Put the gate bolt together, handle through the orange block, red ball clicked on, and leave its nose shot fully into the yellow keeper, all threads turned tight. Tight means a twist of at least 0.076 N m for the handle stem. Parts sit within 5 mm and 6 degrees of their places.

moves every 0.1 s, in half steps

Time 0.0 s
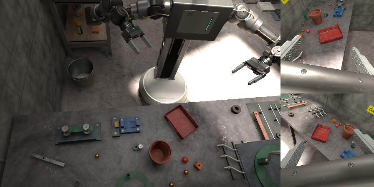C561 R523679409564534432445459427110e447698488 L653697386420541455472541587110e749703448

hold
B500500497
B500500490
B500500479
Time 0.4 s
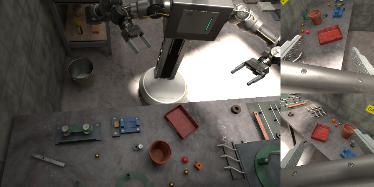C561 R521679411563534430443459429110e446698490 L651697385419540457473541587110e748703446

B500500468
R496500501 B500500459
L497500500 B500500450
L497500500 B500500442
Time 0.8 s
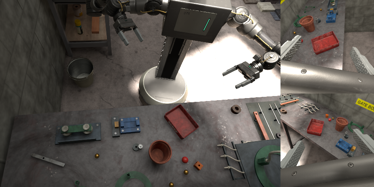C561 R508679423553534423434459437110e445698509 L633697380414541468485541590110e740703430

R500500503 B500500436
B500500430
L499498501 B500500425
B500500422
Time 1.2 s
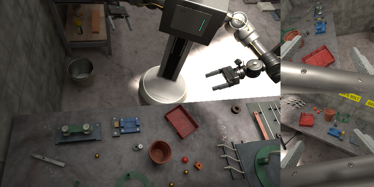C561 R491679446535534413422459452110e448698542 L604697377409541487505541591110e719703403

R499500501 L499500501 B500500421
B500500420
L500500500 B500500421
B500500425
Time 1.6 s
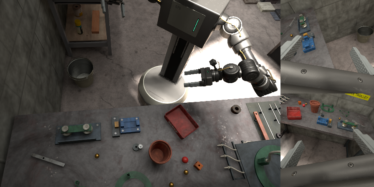C561 R479679475514534407413459472110e460699579 L572697381409541509527541587110e690703379

B500500427
B500500433
B500500439
B500500446
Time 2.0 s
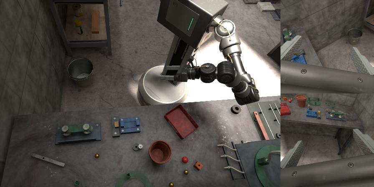C561 R474679501495534406409459490110e477699608 L546697390413541527544541580110e660703364

R501498499 B500500455
L503500497 B500500464
R500500497 B500500473
R501500496 B500500483
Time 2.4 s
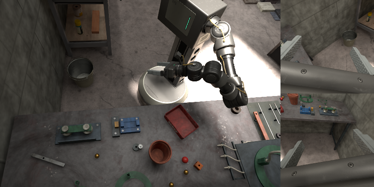C561 R473679514485534407409459500110e489698622 L534697397416541536552541575110e643703359

L503500500 B500500494
B504500499
B512500500
B521500500
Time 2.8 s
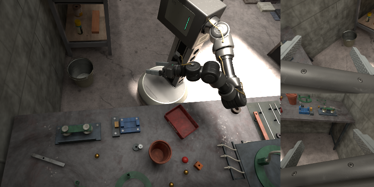C561 R472678513484534407409459500110e488698622 L532696396416540536552541575110e640703357

B530500500
B538500500
B545500500
B550500500
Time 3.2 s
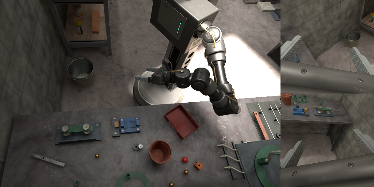C561 R457679502484534407409459500110e476698613 L518697385416540536552541575110e627703347

B557500500
B561500500
B565500500
L499500499 B568500500
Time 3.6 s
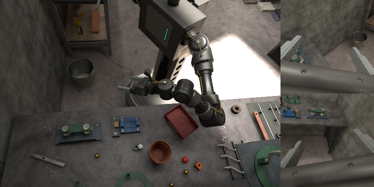C561 R436679486484534407409459500110e455698597 L496697368416541536552541575110e606703331

B570500500
B569500500
B570500500
B567500500
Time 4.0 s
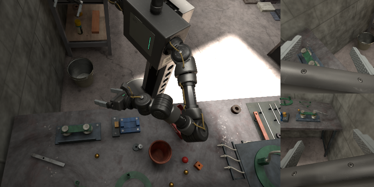C561 R411679467485534407409459500110e431698578 L471697349416541536552541575110e582703313

B564500500
B560500500
B555500499
B550500499
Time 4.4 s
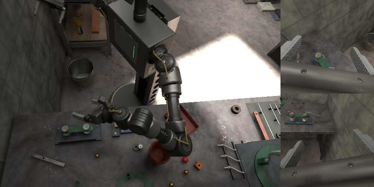C561 R391679451484534407409459500110e410698562 L451697334416541536552541575110e561703297

B543500500
B536500500
B528500500
B519500500
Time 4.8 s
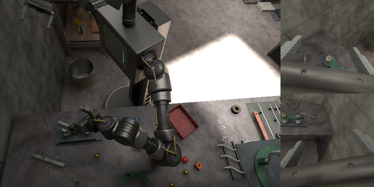C561 R379679442485534407409459500110e397698552 L439697325416541536552541575110e548703287

B510500500
B503500502
B500500507
B500500515
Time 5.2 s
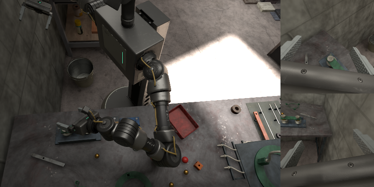C561 R378679441486534407409459499110e394698550 L440697324416541535551541576110e547703285

B500500525
R497500494 L500502494 B500500533
B500500541
B500500548
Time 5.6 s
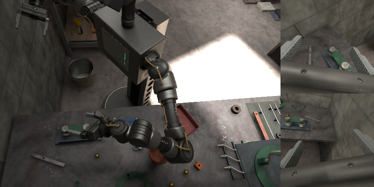C561 R379679426496534406409459489110e384698538 L453697316412541526543541581110e561703290

R503500500 B500500555
L503500500 B500500561
B500500566
R501500499 B500500571
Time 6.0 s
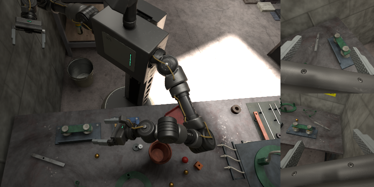C561 R384679401514534407413459472110e368698514 L477697308409541509527541587110e588703302

B500500575
B500500577
R500500500 B500500581
B500500582
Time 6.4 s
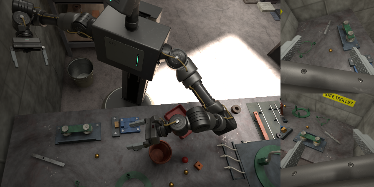C561 R394679376533534412421459455110e355698479 L505697304409541490508541591110e618703324

B500500582
B500500582
B500500580
B500500578
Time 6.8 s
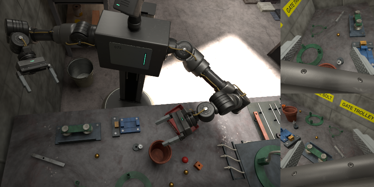C561 R416679346556534424436459435110e349697439 L543697308415541465483541590110e643703354

B500500574
B500500570
B500500567
B500500561
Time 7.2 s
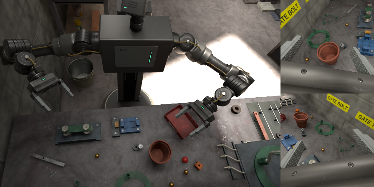C561 R438679329570534438451459423110e353697405 L569697318425541448464541584110e658703385

B500500554
B500500546
B500500539
L497500500 B500500532
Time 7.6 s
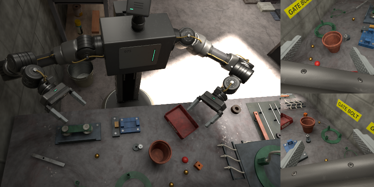C561 R453679321578534448462459417110e360697383 L585697327432540439453541578110e664703407

R499500501 B500500524
B500500515
R496500501 L499498499
hold
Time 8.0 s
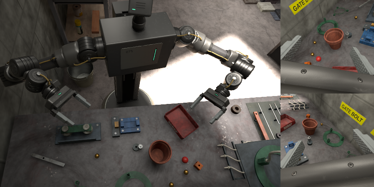C561 R457679319580534451465459416110e363698375 L589697330435540436450541577110e665703415

hold
hold
L500500500
hold
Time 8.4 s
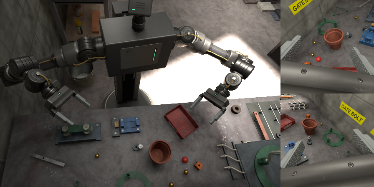C561 R457679319580534450465459416110e363698375 L589697330435541436450541577110e665703414

hold
hold
R493512490500500500460 L504510487504490499460
R487526479501500501460 L510524473507478499460
R477546466503500503460 L510534462508470497460
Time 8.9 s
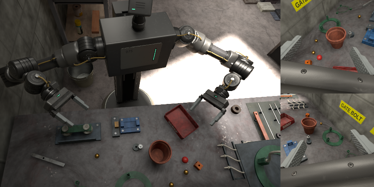C561 R456682317580535451465459416093e363700376 L590699327440543433445539574109e665703412

R469564455504500501460 L511538458510466496460
R463578449506502503466 L512538459513464496468
R461582448507502504500 L511538460513462496500
R463586452510502507500 L510538465511462497500e484482451
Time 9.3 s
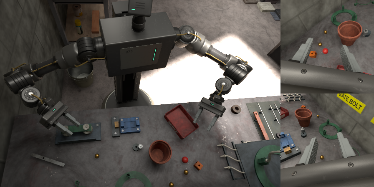C561 R448697307579538452466462414044e365710378 L592707318459550424429535561062e661703403

R464590454511502508500 L510538467513462499500e491464455
R463592455511502508500 L511540472513462499500e486452452
R460588458514502508500 L507540476511464500500e483450452
R454590461517504511500 L503540480513464501500e477448444
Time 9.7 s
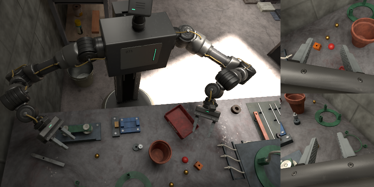C561 R441716297576547455467468411044e365711378 L594716312481557420415531542062e658695393

R450590462518504513500 L501540484513464501500e470442437
R447586465523504514500 L501538487511462503500e463438432
R443582469526504517500 L503538489513462504500e456436434
R440576475527504518500 L503536489511464506500e453434437
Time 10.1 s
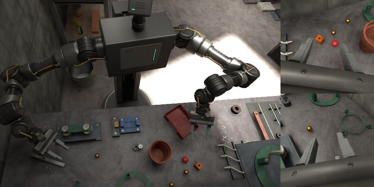C561 R430735289570561462468479408044e364703374 L594724309501563423406526520062e651683380

R439570482527504518500 L501536487510466507500e450432445
R441570486528504520500 L503538486510464507500e442436445
R443572489528504520500e525504446 L504538484510464507500e442446448
R456562496524504515500e521500456 L504538482509464508500e437456452
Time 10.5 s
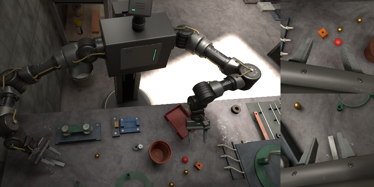C561 R417750286560576474467494406044e367699364 L595732306516569429402521497062e640670369

R470544499517502511500e515496470 L503538480507462510500e439462457
R486526503510502507500e510500482 L504538482507462510500e438468461
R496508501 L504538482506464511500e439468465
L503538480504464513500e443478469
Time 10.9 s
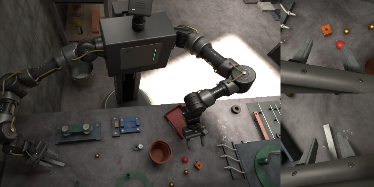C561 R413756286555581480466500406044e369698360 L595740301529574439405514472062e627663360

L503536480504464513500e442484471
L501538479503464511500e440486472
L501538479503464511500e439488474
L501536479501464513500e450506476
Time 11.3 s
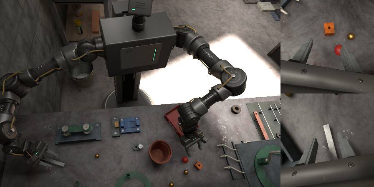C561 R413756286555581480466500406044e369699360 L596747297536577448413508450062e614660354

L501536479501464513500e462524479
L503536483500468511500
L503530486500472508500
L500516492500482506500
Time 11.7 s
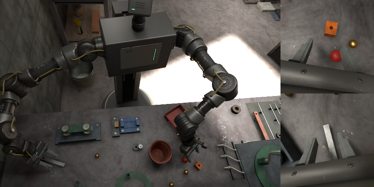C561 R413756286555581480466500406044e369698360 L596755293542581460430501429062e608666350

L500506497
hold
hold
hold
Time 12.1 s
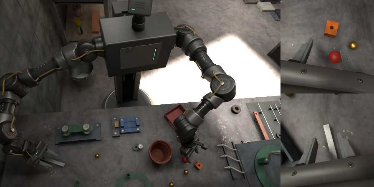C561 R413756286555581480466500406044e369698360 L596756292542582461432500427062e607667350

hold
R497512500500496500500 L510508487500502500500
R497524500500492500500 L520518474500504500500
R503536497500492500500e508506486 L529530464500504500500
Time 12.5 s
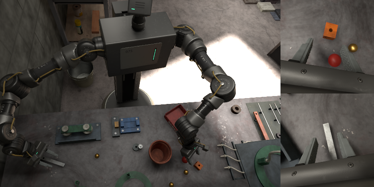C561 R412758286556581481468500405044e370700359 L598758290542582461431500427062e608668350

R507542496500492500500e508504486 L537536460500504500500
R508538494e507504490 L535532464
R508528497e506508494 L528522474
R506514500e501502499 L513510487
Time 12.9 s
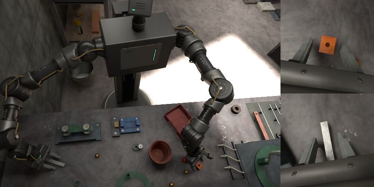C561 R414766285557581484472500404044e372701357 L605765282541582460430501429062e608674350

hold
hold
R500500500499500501460 L501500501500500500460
R500500500499500501460 L501500501500500500460
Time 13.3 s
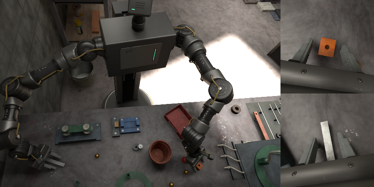C561 R414767285556581483472500404044e372701357 L605765282541582460430500429062e608674350

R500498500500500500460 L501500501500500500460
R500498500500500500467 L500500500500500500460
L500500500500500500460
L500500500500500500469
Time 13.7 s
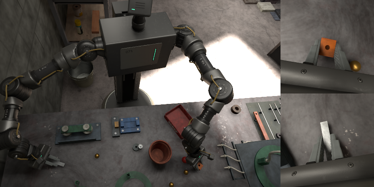C561 R414767285556581483472500404015e372700357 L606765282541582460430500429030e608674350

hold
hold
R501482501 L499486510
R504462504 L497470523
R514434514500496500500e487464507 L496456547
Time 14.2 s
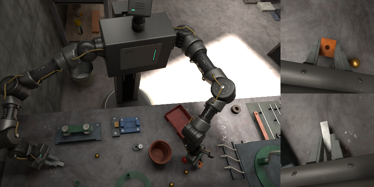C561 R415764285556581483472500404015e371699358 L605762284541582460430500429030e610672350

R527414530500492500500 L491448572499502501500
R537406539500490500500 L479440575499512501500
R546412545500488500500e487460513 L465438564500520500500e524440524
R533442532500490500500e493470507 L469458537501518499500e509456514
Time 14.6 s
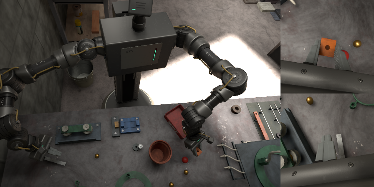C561 R422745292557581486478499402000e368690361 L601751298537582456425499434030e617661355

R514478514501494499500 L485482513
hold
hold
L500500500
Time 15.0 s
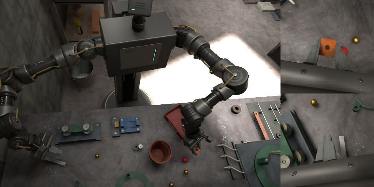C561 R424743293558581489481500402000e368689361 L599749299536582456422500437030e617659356

R500498503
R499500501500500500540 L497496503500502500500
R493508496500502500540 L487486504500510500500
R484518490500502500540 L475476509500518500500
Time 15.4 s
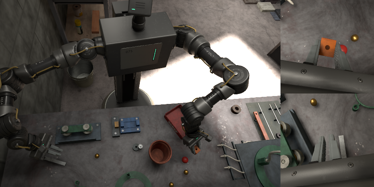C561 R423744293558581488480500402016e368689361 L597747300534582454419500441030e618658356

R473528487500504500535 L459464516500528500500
R463538483500506500500 L451458522500534500500
R457544480500506500500 L445456522500538500500
R457544480500506500500 L445460522500538500500
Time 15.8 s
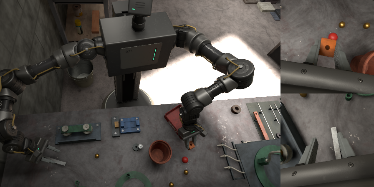C561 R415752289558581486476500403044e368691360 L587739304522582447407500463030e620652359

R469534483499506501500 L446462520500538500500
R479522490 L448466522500538500500
R490510496 L446468523500538500500
L445472524500538500500e507482513
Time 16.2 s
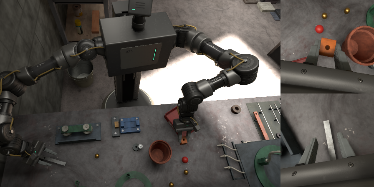C561 R411756287557581485474500403044e369693359 L575732309506582443401501490030e623647363

R500500500 L445478522500538500500e509486511
L445482522501538501500e510494510
L445488524501538501500e513502507
L446494526500538500500e511508503
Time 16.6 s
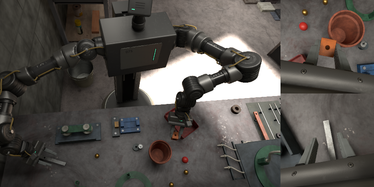C561 R411756287557581485474500403044e369693359 L563729313490582444402501518030e624645364

L445496524499538501500e510510501
L445498524499538501500e506510500
L444498526500538500500
L445500527500538500500
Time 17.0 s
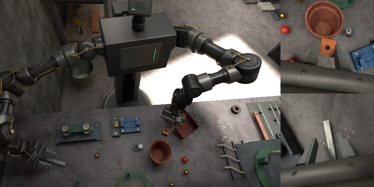C561 R411756287557581485474500403044e369693359 L552728319475582448410501544030e625647364

L446502526500538500500
L446504526501538501500
L448506527501540501500
L448510527500538500500
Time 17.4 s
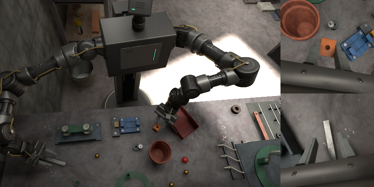C561 R411756287557581485474500403044e369693359 L540730324461582458427500568030e625651362

L446516529499538501500
L448522527500538500500
L448526527500538500500e480530480
L448528527500538500500e477526480
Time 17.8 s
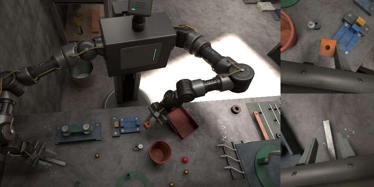C561 R411756287557581485474500403044e369693359 L529735330452582470448501585030e622657358

L449530529500538500500e480530480
L449532529501538501500e473534479
L449534529500536503500
L452538529500536500500
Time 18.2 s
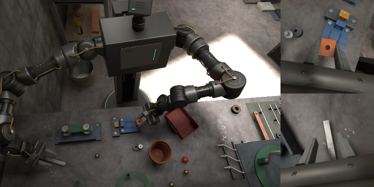C561 R411756287557581485474500403044e369693359 L518742336445582485473500596030e616664354

L459532524500532500500
L469524520500524500500
L483512511500514500500
L494504506
